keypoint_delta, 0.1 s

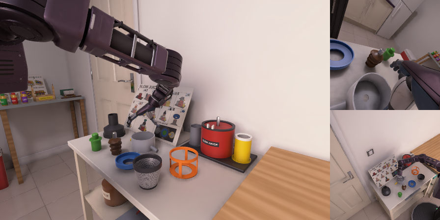R -101 265 739, 0 100 0, -100 0 2, 81, tips 13 -29 91, 18 108 91, 3 109 92, -10 109 89, -25 104 72. Base. Camera 367, 0 24 97, 100 2 0

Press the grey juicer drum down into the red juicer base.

R493502502503499504503501497t500499500i500500500m500500500r500500500l500501499 B500500500
